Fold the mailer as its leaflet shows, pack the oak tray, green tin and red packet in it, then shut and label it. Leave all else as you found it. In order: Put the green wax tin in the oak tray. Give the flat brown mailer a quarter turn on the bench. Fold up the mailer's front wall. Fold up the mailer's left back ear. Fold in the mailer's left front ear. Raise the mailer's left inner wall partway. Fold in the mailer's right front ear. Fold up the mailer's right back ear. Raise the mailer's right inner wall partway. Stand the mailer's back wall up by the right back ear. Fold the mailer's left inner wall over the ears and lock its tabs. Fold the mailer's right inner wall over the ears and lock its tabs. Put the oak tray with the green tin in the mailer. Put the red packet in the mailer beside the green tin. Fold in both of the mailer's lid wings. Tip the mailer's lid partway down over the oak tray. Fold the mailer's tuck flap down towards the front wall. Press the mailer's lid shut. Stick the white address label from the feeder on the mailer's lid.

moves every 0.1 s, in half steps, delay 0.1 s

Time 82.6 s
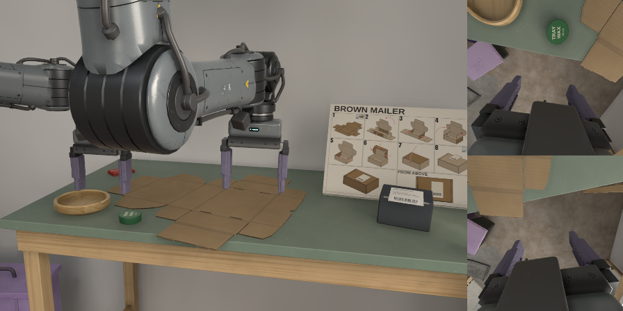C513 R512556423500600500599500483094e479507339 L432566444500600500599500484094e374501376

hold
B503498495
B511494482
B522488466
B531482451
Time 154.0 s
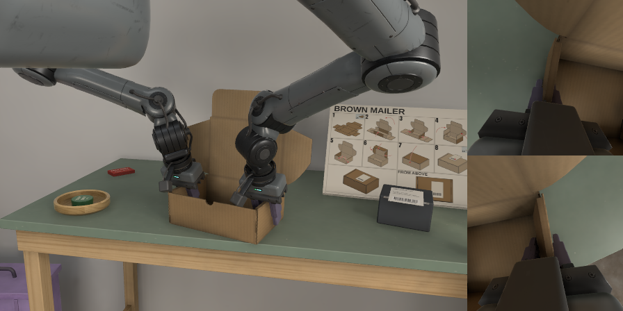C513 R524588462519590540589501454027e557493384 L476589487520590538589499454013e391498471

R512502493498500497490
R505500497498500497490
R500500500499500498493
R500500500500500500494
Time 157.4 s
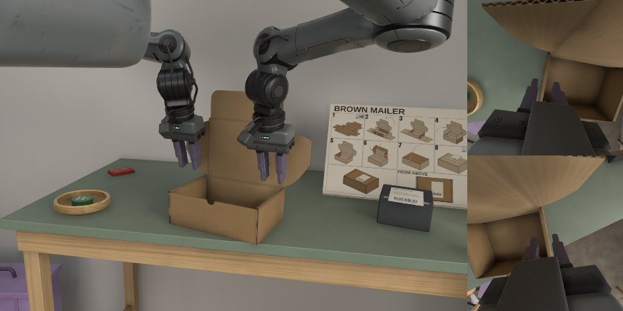C513 R525562459513596525589500454030e561480386 L475562484513596525589500454030e395481477

hold
hold
L500500500
B500500497
B500500487
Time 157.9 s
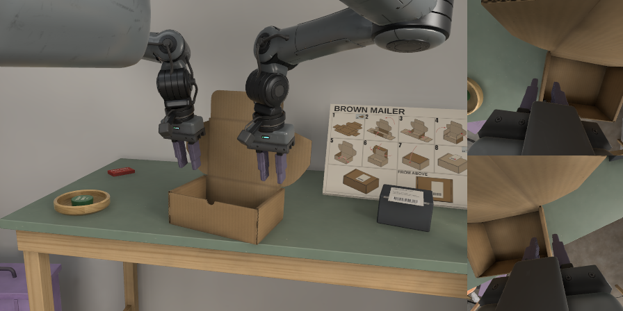C513 R525562459512596525589500454030e561480386 L475562484513596524589500454030e395481477

B500500473
B500500459
B500500447
B500500438
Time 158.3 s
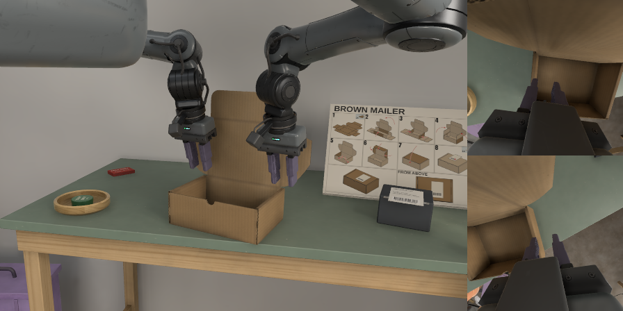C513 R533562452514596524585500448030e563480377 L484562481515596523585500447030e404481480

B500500433
B500500430
B499500429
B499500432
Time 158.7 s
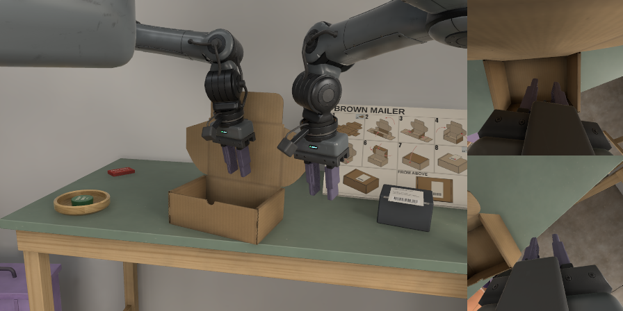C513 R551562431519596520573500431030e565480351 L509562469519596520573500431030e431481484

B500500439
B501500448
B500500459
B500500472
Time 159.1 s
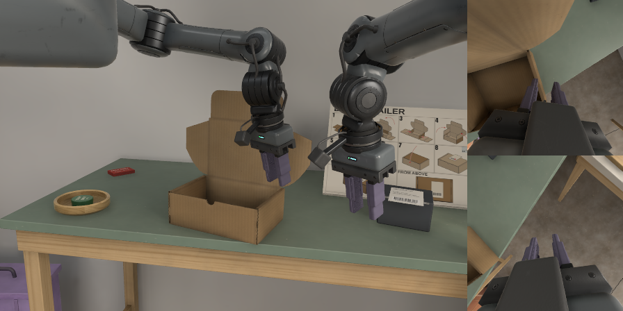C513 R563562408522596516558500419030e562480327 L530562453523596516558500419030e456481483

B500500486
hold
hold
hold
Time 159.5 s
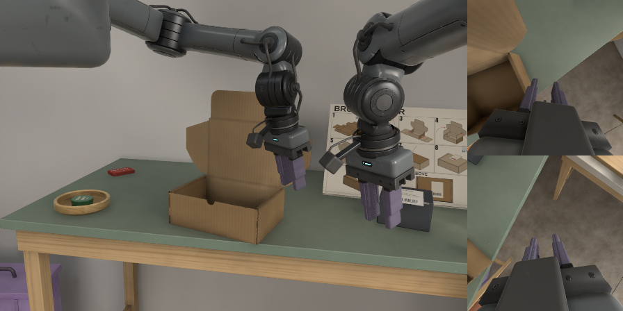C513 R566562401523596515554500416030e560480320 L535562448524596515553500415030e463481482

hold
L492500502500500500506
L443502513498500504500e467470528
L391504526496498507500e432452550
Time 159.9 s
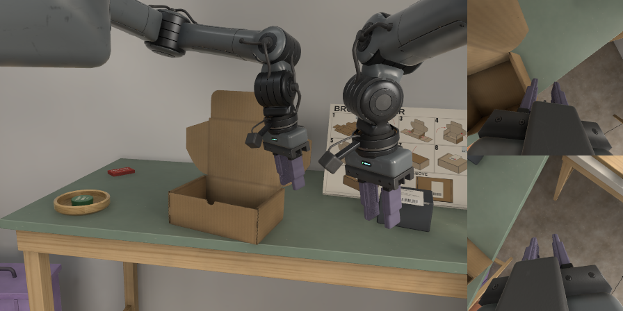C513 R566562401523596515554500416030e560480320 L534562449524596515554500416030e462481482

L367506533496498507500e406470552
L364506529494498506500e390490545
L368506527494498508500e384490538
L367506528495498509500
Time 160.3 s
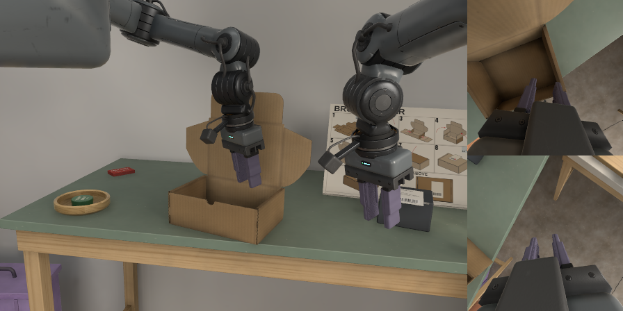C513 R566562401523596515554500416030e560480320 L508563455519597512555499416036e442474493

L366506530495498509500
L367506528495500509500
L369506529495500509500
L369506529494498506500
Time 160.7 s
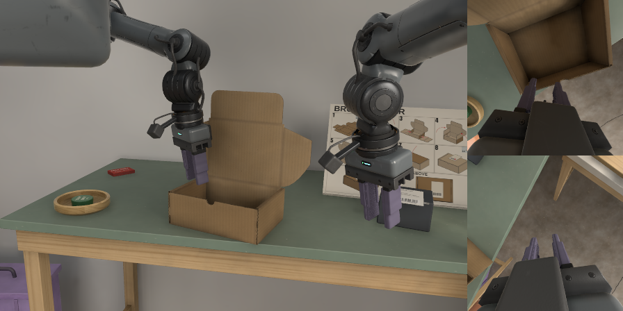C513 R566562401523596515554500416030e560480320 L478564461513599508555500417036e414472497

L367506528494498506500
L367504528495498509500
L369504529495498509500
L370508530496498507500
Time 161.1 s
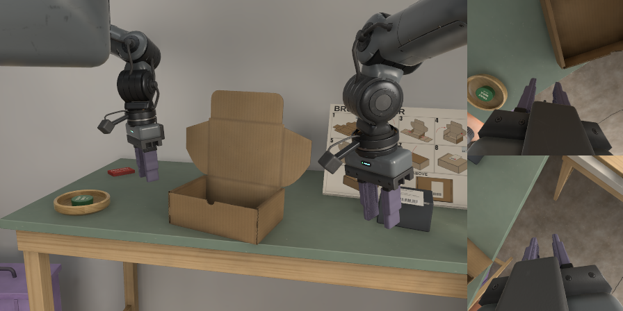C513 R565562401523596515554500416030e560480320 L452565467508600505556499417036e381465490

L371518529496498507500
L378530525494498506500e424464434
L407538521496498507500e455482458
L441538514e487494486
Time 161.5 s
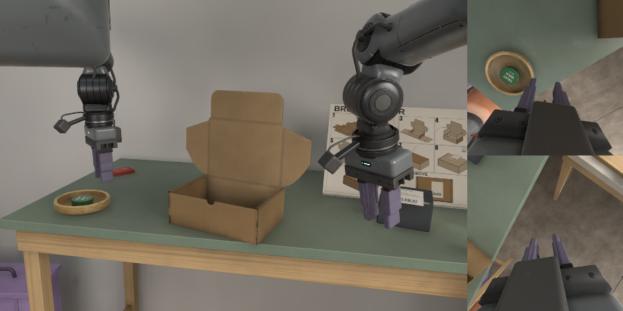C513 R566562401523596515554500416030e560480320 L423568473503600502558500418036e359455475

L471524507499500502500e496498495
hold
hold
hold
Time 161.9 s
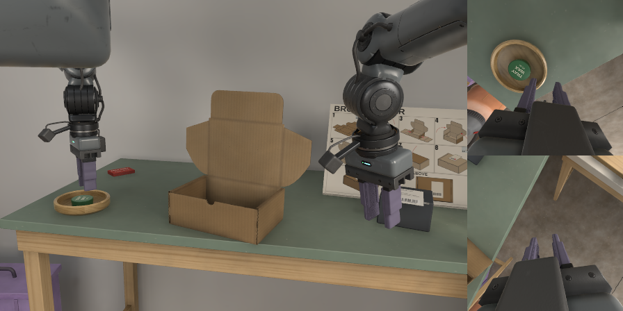C513 R566562401523596515554500416030e560480320 L411575476500600500558500419036e356454472

hold
hold
L503500499
hold
L502500501
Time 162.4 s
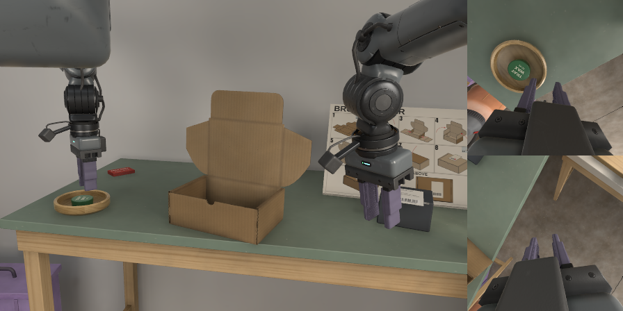C513 R566562401523596515554500416030e560480320 L412574476500600500558500419036e357454473

hold
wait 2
L502536501
L502572501
L503572499
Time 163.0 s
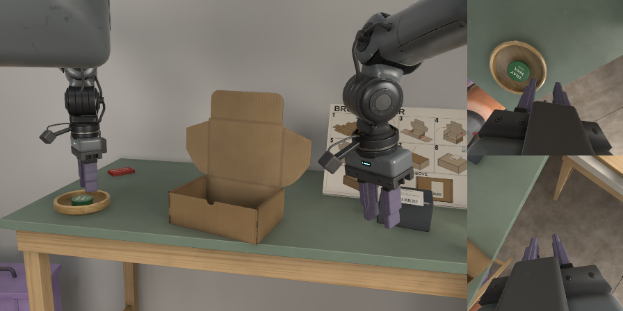C513 R565562401523596515554500416030e560480320 L412578476500600500558500419036e358456475

L500552500500500500464
L499530502
L500514500
L500506500
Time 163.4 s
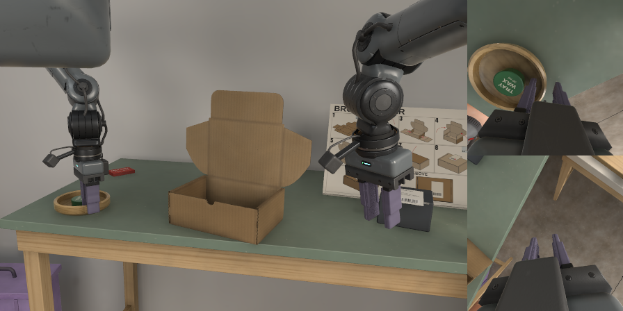C513 R566562401523596515554500416030e560480320 L412590476500600500558500419036e366461481

hold
hold
hold
hold
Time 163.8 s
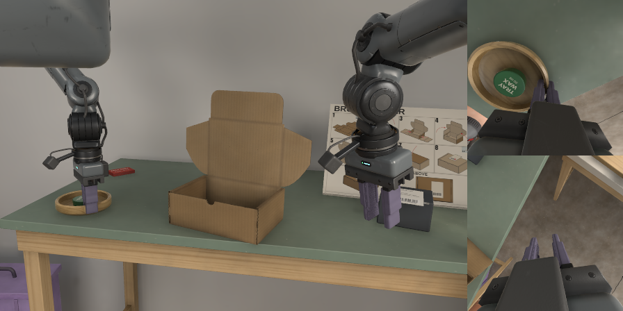C513 R566562401523596515554500416030e560480320 L412591476500600500558500419008e367461482

hold
L503452499
L509406500
L530402516
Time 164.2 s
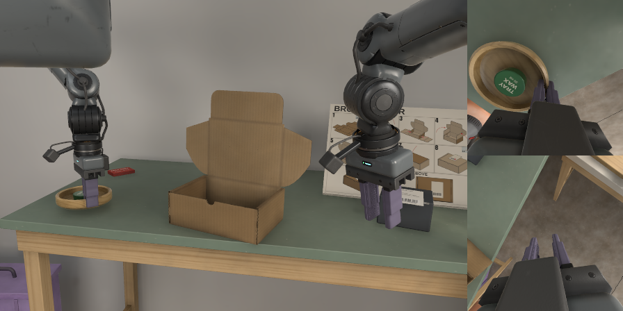C513 R566562401523596515554500416030e560480320 L413583476500600500558500419008e364459480

L562420529
L587440537
L597458534
L604472517
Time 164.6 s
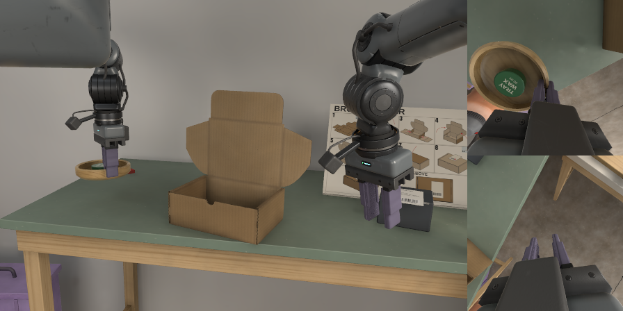C513 R566562401523596515554500416030e560480320 L425568481500600500558500419008e363457479

L608484497
L608494476
L607498462
L605500456e616526537
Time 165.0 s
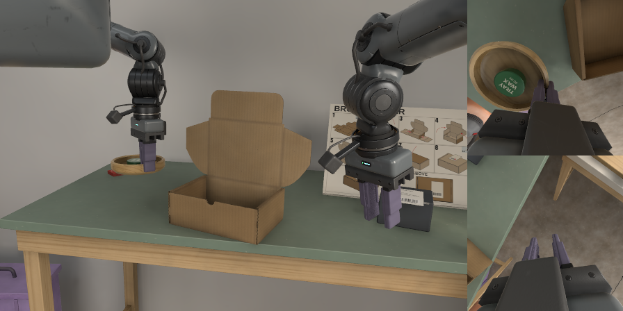C513 R566562401523596515554500416030e560480320 L451564480500600500558500419008e382465491

L605502456
L603500460
L602502457
L603502455e623510500
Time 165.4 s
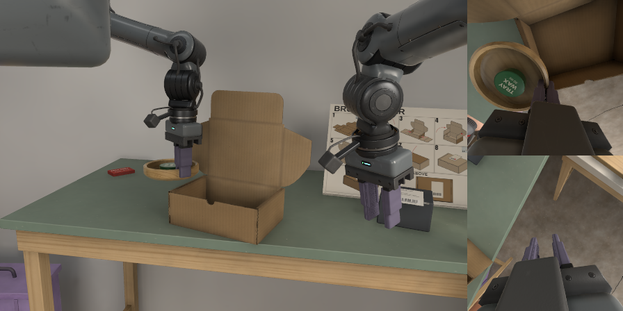C513 R566562401523596515554500416030e560480320 L472565471500600500558500419008e408471497

L605500456e625496492
L604500458e622482484
L600500458e613488475
L581498466e587498474
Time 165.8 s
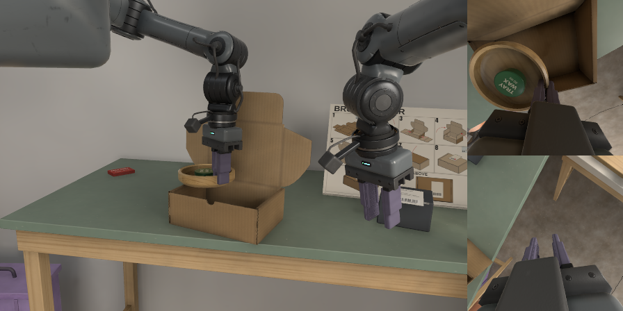C513 R566562401523596515554500416030e560480320 L495565461500600500558500419008e436471495

L556500476
L528500490
hold
hold
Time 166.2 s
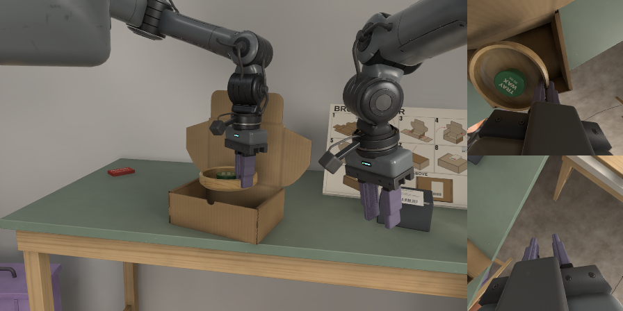C513 R566562401523596515554500416030e560480320 L508565456500600500558500419008e450471491

hold
hold
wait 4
L501532503
L502566505
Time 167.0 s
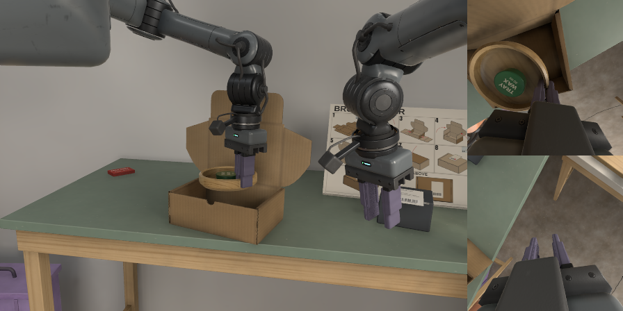C513 R566562401523596515554500416030e560480320 L508565456500600500558500419008e450471491

L502578505
L502574505
L502562505
L501548503e512518490
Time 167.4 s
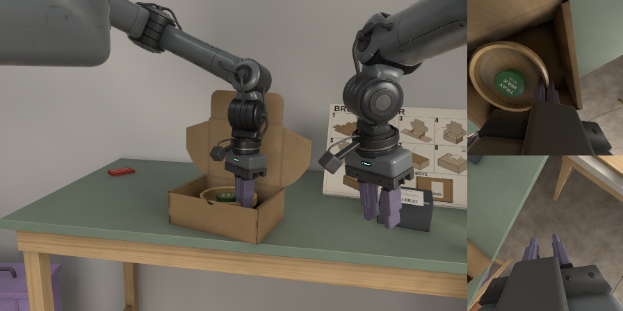C513 R566562401523596515554500416030e560479320 L509579457500600500558500419008e451479489

L502532501
L501520503500500500514
hold
L500504500
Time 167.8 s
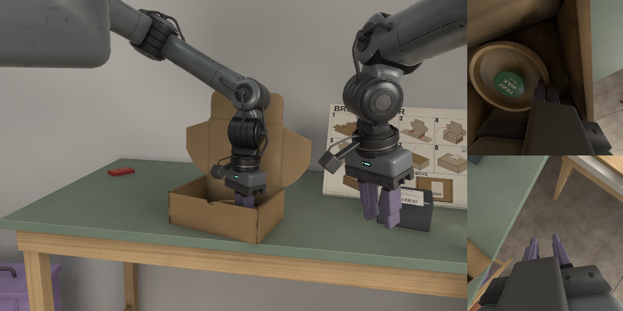C513 R566562401523596515554500416030e560480320 L509589457500600500558500419008e453483487

hold
hold
hold
hold
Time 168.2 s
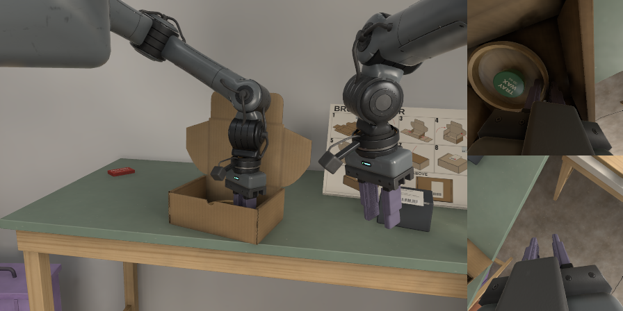C513 R566562401523596515554500416030e560480320 L509590457500600500558500419022e453483487

hold
hold
L500444500
L496390503500502500500
L477380517499508502500e464434529
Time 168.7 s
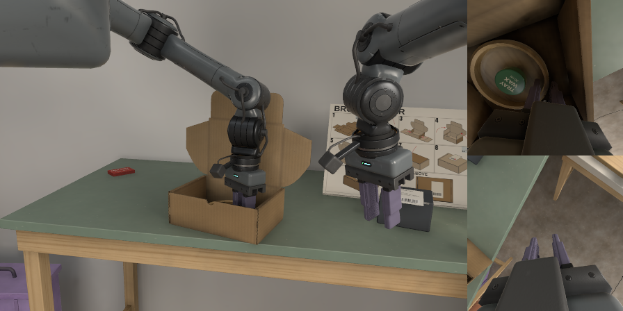C513 R566562401523596515554500416030e560480320 L508589457499600499558500419022e452481488

L447402526497514505500
L414442542497524510500e425454530
L391478555496532512500e408460528
L381496561493534512500e405470521
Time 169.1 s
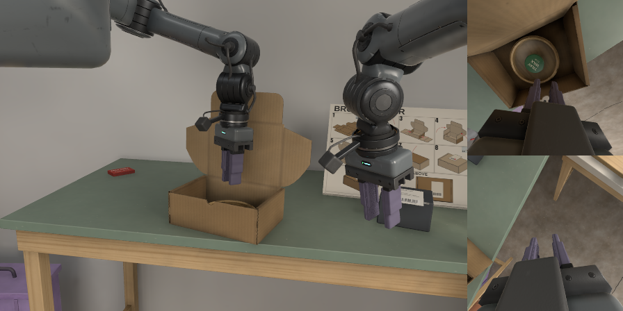C513 R566562401523596515554500416030e560480320 L498564463497600499549500413022e440468495

L380498563493534512500
L381496561496534512500
L380498563498534512540
L384498567500534513540
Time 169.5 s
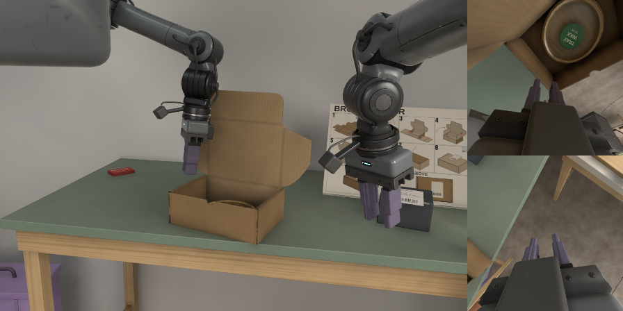C513 R566562401523596515554500416030e560480320 L471563477488599497524500403022e417464498

L393500577500534513540
L409504594500536513540
L424506609501536514540
L433506616502534513540
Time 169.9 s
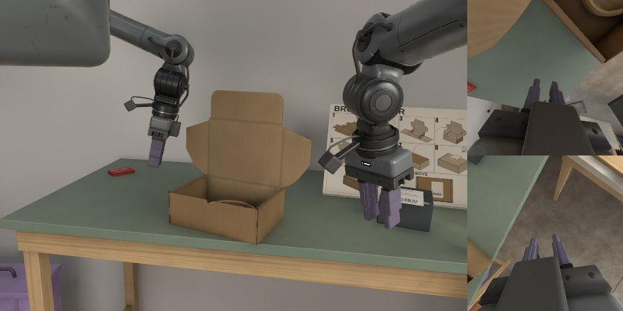C513 R566562401523596515554500416030e560480320 L448564495478597500497500400030e399464496

L437508618502534513540e487494500
L436508620504534514536
L439506622507536513500
L440508620505536512500
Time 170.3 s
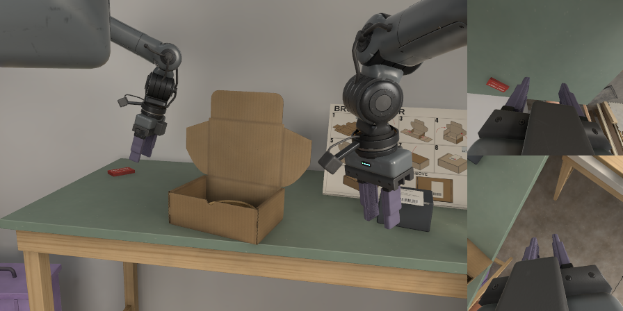C513 R566562401523596515554500416030e560480320 L433565521470595508472499404064e395463495

L439508622508534511500
L441506623508534511500
L440508620508536511500
L441516618510536510500
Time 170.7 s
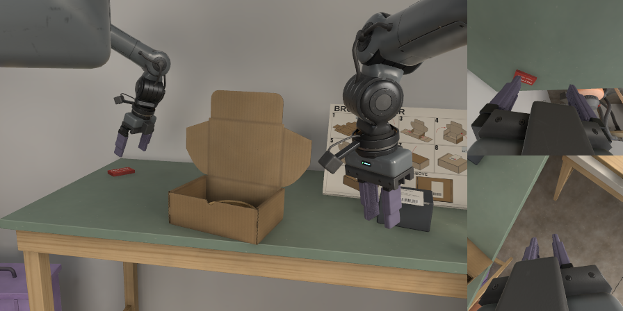C513 R566562401523596515554500416030e560480320 L420567544466592519450499413094e395465495

L440524613511534508500
L452530585509528505500
L465530556507522504500
L485520528505512503500
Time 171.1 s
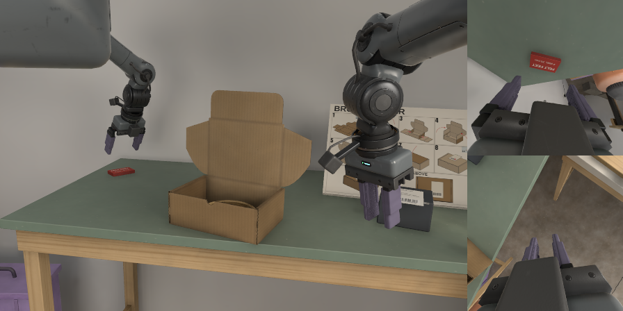C513 R566562401523596515554500416030e560480320 L406571569466588533430499428094e397468495

hold
hold
hold
hold
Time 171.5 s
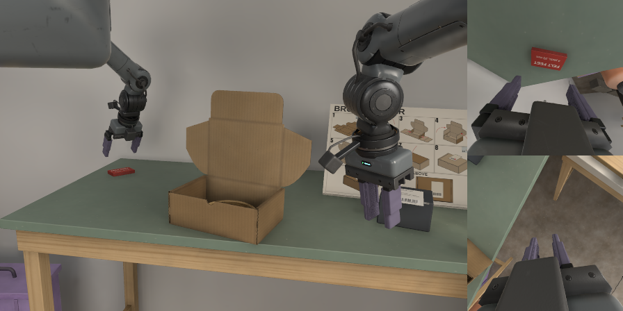C513 R566562401523596515554500416030e560480320 L403575574467586537425500434094e398469496

hold
hold
L503502499
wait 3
L501538498
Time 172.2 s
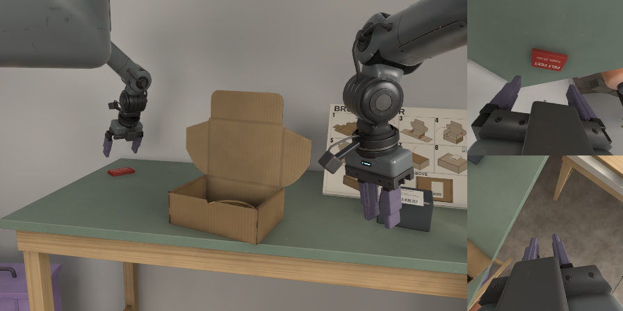C513 R566562401523596515554500416030e560480320 L403575574467586538425500434094e398470496

L503574499
L505576496
L502558496
L498530499
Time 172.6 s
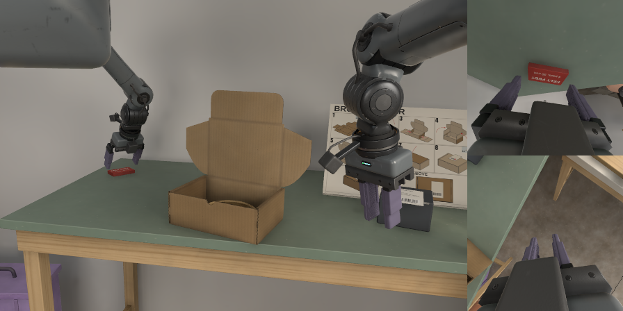C513 R566562401523596515554500416030e560480320 L404585573467587537425500434094e406477496

L500508500
hold
L500500500500502500497
hold
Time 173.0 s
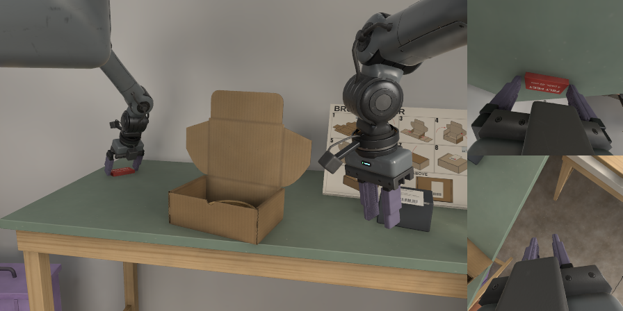C513 R566562401523596515554500416030e560480320 L404591573467587538425500434094e408480496

hold
L499498502500500500497
hold
L500500500500500500497
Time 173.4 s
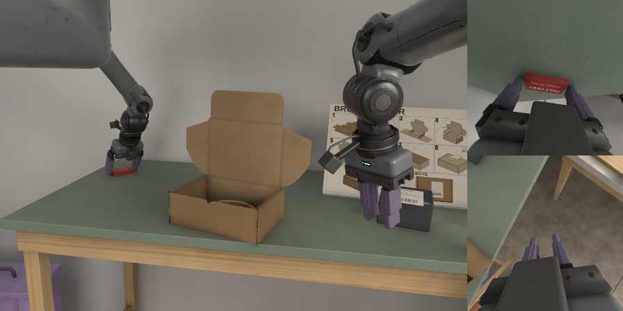C513 R566562401523596515554500416030e560480320 L404591573467587538425500434088e408480496

hold
L500500500500500500497
L500500500
L500500500500500500497
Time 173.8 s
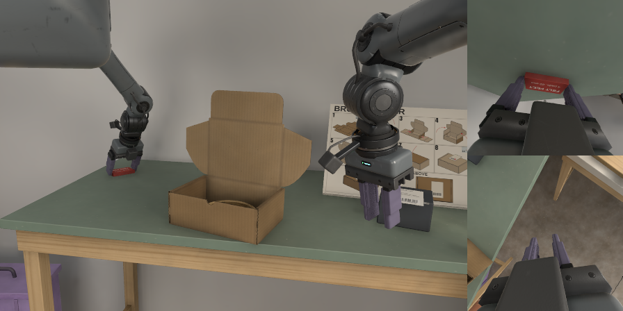C513 R566562401523596515554500416030e560480320 L404591573467587538425500434082e408480496

hold
L500500500500500500497
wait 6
L499498502
hold
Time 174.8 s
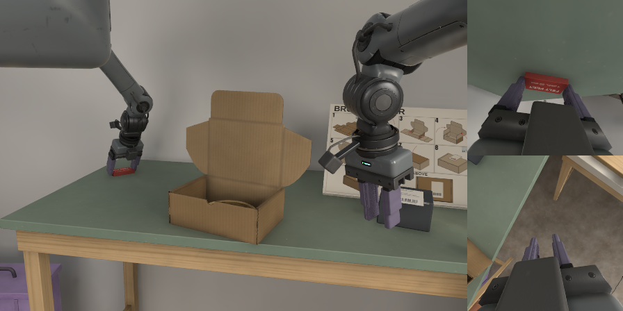C513 R566562401523596515554500416030e560480320 L404591573467587538425500434079e408480496

hold
hold
L501450498
L505404491
L519410465
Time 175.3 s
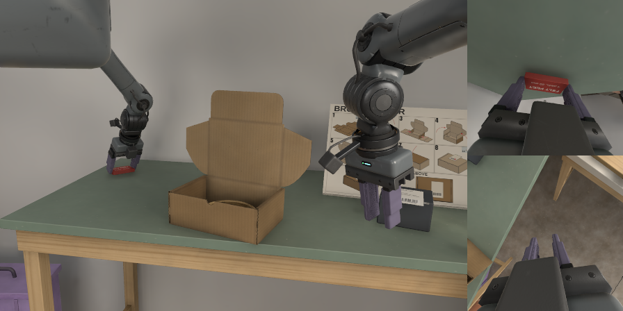C513 R566562401523596515554500416030e560480320 L404590573467586538424500434079e405476496

L539440428
L553468406
L557482401
L557488399
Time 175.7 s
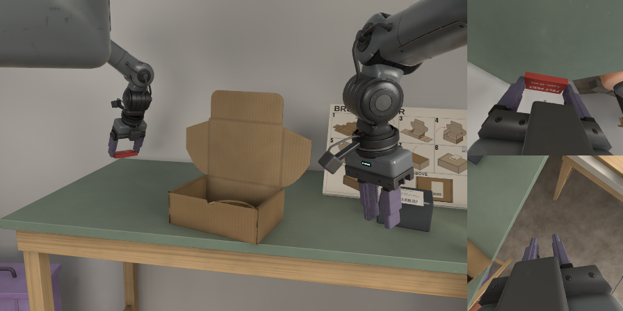C513 R566562401523596515554500416030e560480320 L411572560467586538424500435079e390467494

L557490397
L558492395
L560492396
L559490398
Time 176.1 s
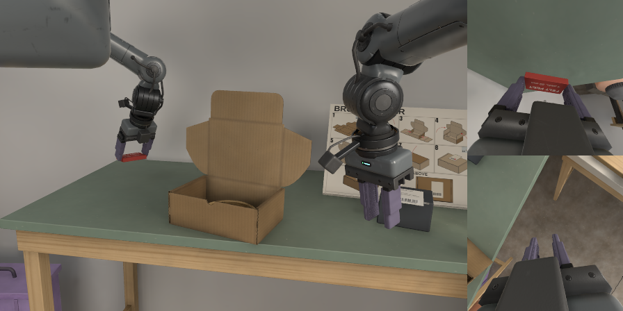C513 R566562401523596515554500416030e560480320 L422569540467586538424500435079e390466493

L557490399
L554492404e566490517
L550492411e583470519
L551490414e598462516
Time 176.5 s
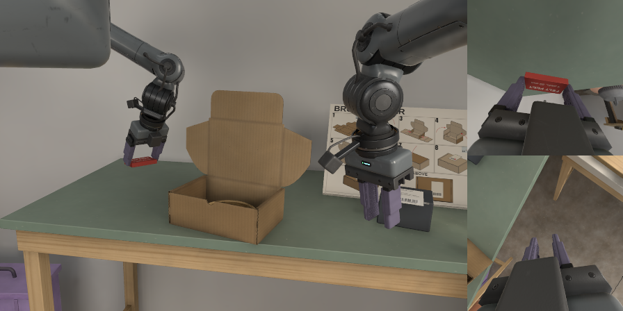C513 R566562401523596515554500416030e560480320 L435567518467586538424500435079e400466496

Re500500500 L555490407e614462507
Re500500500 L566492406e631466497
L578494417e635472486
L591498431e640474471
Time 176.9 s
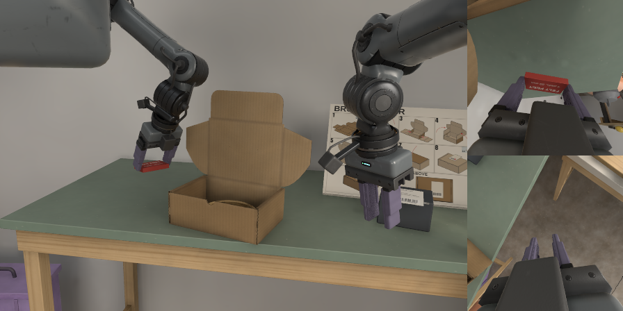C513 R566562401523596515554500416030e560480320 L449565495467586538424500435079e425459498

L602502446e636478457
L608502451e622480450
L609502454e606492446
L608502456e590506446
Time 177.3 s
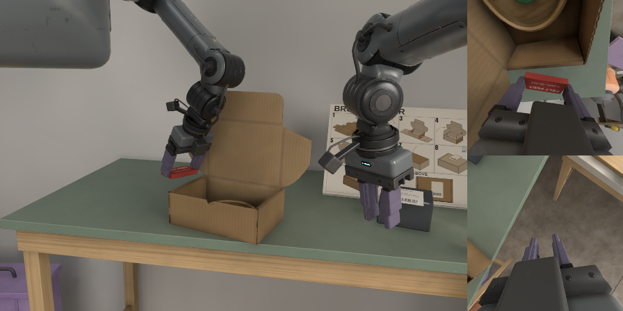C513 R566562401523596515554500416030e560480320 L471565482467586538425500434079e455454489

L606502455e589498436
L594502460e577492437
L575502470499500497500e553502451
L543502482
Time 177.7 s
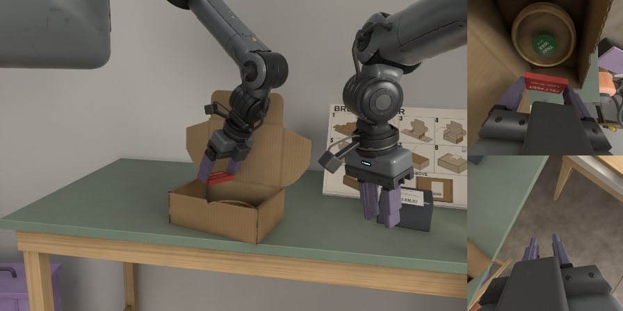C513 R566562401523596515554500416030e560480320 L494565472467586538425500434079e475453475

L517500493
L503500499
hold
hold
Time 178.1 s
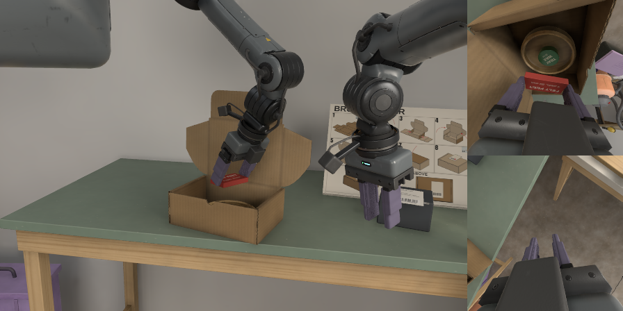C513 R566562401523596515554500416030e560480320 L500566470467587537425500434079e478454471

L499524502
L499548502
L498556499
L500552500
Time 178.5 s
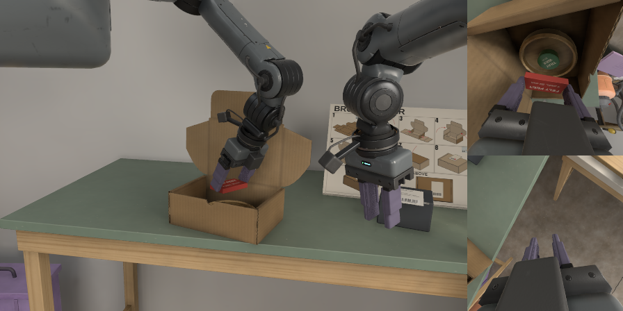C513 R566562401523596515554500416030e560480320 L499569470467587537425500434079e479458471

L499544502
L500536500
L500526500
L500518500500500500514
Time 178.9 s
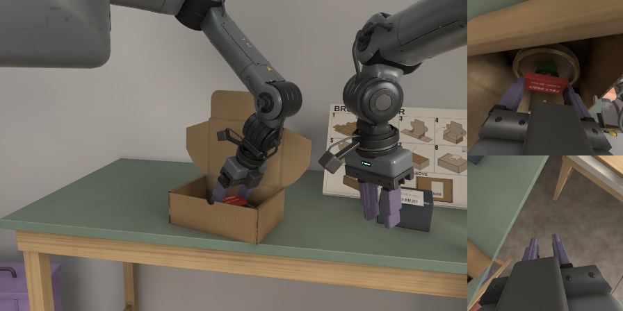C513 R566562401523596515554500416030e560480320 L499581470467587537425500434079e481466469

L500510500
L500504500
hold
L500500500
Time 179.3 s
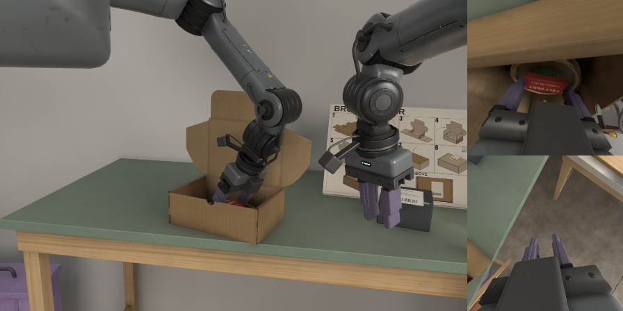C513 R566562401523596515554500416030e560480320 L499584470467587537425500434079e481468468

hold
hold
hold
L500446500e497456510
L500396500e484420517
